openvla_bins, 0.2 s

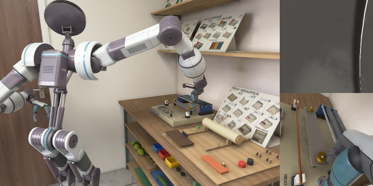R 400 105 1474, 2 97 24, 23 -24 94, 25, tips 21 29 153, 21 93 156, 9 55 93. L -760 203 1564, 19 96 -20, -98 20 7, 93, tips 21 -1 153, 30 -115 154, 6 -115 154. Base. Camera 1397, -2 -97 -24

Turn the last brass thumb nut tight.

117 131 119 128 128 128 48 128 128 128 128 127 128 128 128 128 128 128 128 128 128 128 199 128 128 128 128 128 128 128 128 128 128 128 128
